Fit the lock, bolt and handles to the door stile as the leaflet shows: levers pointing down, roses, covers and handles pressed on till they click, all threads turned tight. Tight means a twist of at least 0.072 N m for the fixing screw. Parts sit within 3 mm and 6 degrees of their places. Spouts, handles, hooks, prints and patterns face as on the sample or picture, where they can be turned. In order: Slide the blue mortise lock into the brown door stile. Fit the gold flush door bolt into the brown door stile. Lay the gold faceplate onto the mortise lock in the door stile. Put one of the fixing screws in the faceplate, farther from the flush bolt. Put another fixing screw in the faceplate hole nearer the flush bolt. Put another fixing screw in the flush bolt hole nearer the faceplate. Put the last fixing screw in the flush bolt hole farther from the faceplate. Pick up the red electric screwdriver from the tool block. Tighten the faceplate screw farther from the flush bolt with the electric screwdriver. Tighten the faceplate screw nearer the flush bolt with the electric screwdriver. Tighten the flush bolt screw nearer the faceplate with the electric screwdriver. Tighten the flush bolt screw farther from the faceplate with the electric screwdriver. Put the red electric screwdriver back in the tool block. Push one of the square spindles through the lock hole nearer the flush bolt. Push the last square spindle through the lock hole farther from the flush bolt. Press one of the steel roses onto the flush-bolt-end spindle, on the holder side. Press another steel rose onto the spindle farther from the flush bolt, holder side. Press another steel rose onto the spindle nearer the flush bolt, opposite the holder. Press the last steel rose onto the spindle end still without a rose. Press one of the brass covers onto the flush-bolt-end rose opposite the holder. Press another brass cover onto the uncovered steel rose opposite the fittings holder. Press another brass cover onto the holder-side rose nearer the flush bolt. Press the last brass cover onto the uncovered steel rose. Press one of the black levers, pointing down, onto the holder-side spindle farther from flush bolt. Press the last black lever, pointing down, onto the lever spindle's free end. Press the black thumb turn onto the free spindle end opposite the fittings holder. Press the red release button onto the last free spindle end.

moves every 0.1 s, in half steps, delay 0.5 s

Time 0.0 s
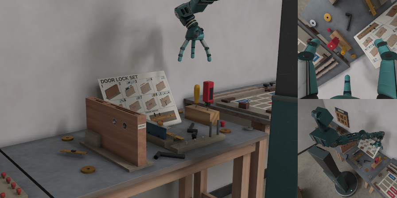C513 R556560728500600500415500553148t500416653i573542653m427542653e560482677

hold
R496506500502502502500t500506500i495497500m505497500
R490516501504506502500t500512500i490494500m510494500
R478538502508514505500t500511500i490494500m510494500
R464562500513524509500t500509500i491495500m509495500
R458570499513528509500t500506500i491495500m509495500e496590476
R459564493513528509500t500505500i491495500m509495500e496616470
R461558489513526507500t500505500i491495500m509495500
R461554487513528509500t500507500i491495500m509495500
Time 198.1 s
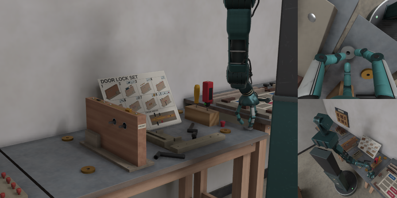C513 R624638703503600504421505438029t500487648i525514652m476514653e591563630

Rt500499503i495497500m505497500
Rt500500502i495497500m505497500
Rt500501502i495497500m505497500
Ri495497500m505497500
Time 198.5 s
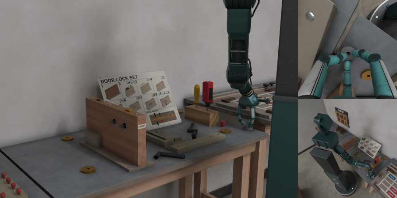C513 R624639703503600503422505438018t500492649i520511653m482510653e591563630

Ri495497500m506497499
Ri495497500m506496499
Ri494497499m507496499
Ri493496499
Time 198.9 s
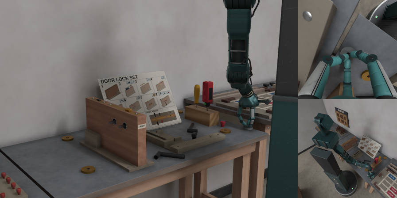C513 R624640703502600502422503438007t500496651i514508653m488507653e591563631

Rt500503498i493496496m508496496
Rt500506496i489494493m512493493
Rt500509495i486492491m515491491
Rt500506497i490494494m511494493
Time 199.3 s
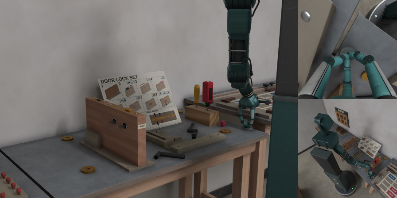C513 R624640703501600502421502438001t500496652i510506654m490506654e591562631

Rt500502498i495497497m506496496
R502502502500500500500
hold
Rm506497497
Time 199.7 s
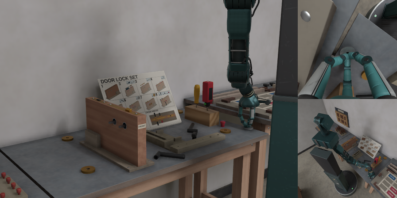C513 R624640703501600501421501438000t500496652i508505654m492505654e591562632

Rt500502499i495497497
R500500500500500500500
Rt500501499m505497497
hold
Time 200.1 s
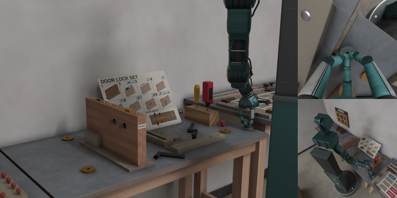C513 R624640703502600502422503438000t500496652i509505653m492505654e591563631

Rt500502498
R500500500500500500500
hold
Rt500502499i496498497
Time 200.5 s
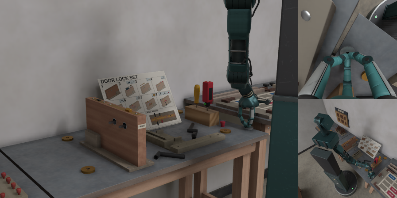C513 R624640703503600502422503438000t500495652i509505653m492505654e591563630

hold
hold
Rt500499499i498499498m502499497
Rt500487501i508504500m492505499
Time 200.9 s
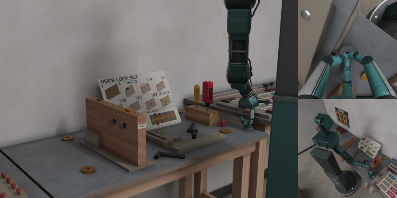C513 R623640703503600503422504438000t500495651i508505653m492505653e591563630

Rt500473501i519511501m480511500
Rt500468502i522513501m477513501
Rt500469502
Rt500472503i508505500m492505500
R517502515t500474503
Rt500474503
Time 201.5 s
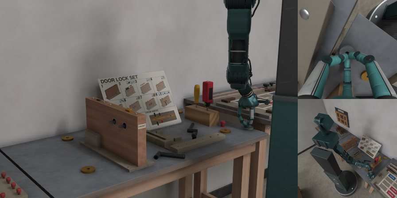C513 R623640703503600502422504438007t500492650i512507652m488507652e590563630

R521500519t500473503m501500500
Rt500473503i499500500
R525496520496502506500t500473503
R527490520493502509500i499499499m501499499
